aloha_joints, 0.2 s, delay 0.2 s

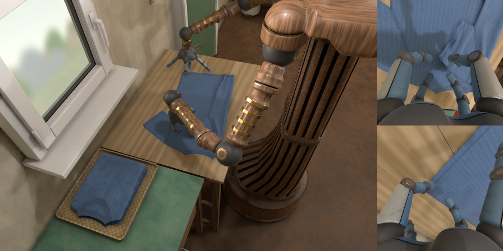R joints 56 59 -106 89 59 -76 -54, 651 -297 836, 0 0 -100, -8 100 0, 44, tips 0 -32 179, 146 0 158, 0 32 178, -143 0 160. L joints -106 -41 75 109 54 -91 102, 507 196 861, -11 -24 -97, -45 -85 26, 60, tips 0 40 179, 40 0 179, 0 -40 179, -40 0 179. Torso joints 502. Base. Camera 98 1173 2135, 24 -59 -77, -95 -31 -6
[-1.847, -0.713, 1.310, 1.897, 0.942, -1.585, 1.777, 0.31, 0.000, 0.040, 0.179, 0.040, 0.000, 0.179, 0.000, -0.040, 0.179, -0.040, 0.000, 0.179, 0.971, 1.036, -1.841, 1.548, 1.027, -1.324, -0.934, 0.23, 0.000, -0.032, 0.179, 0.146, 0.000, 0.158, 0.000, 0.032, 0.178, -0.143, 0.000, 0.160, 0.502, 0.000, 0.000, 0.000]

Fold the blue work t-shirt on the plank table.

[-1.853, -0.697, 1.277, 1.941, 0.841, -1.643, 1.575, 0.31, 0.000, 0.040, 0.179, 0.040, 0.000, 0.179, 0.000, -0.040, 0.179, -0.040, 0.000, 0.179, 0.932, 1.036, -1.822, 1.500, 1.035, -1.311, -0.954, 0.23, 0.000, -0.033, 0.178, 0.146, 0.000, 0.157, 0.000, 0.032, 0.179, -0.146, 0.000, 0.157, 0.501, 0.000, 0.000, 0.000]
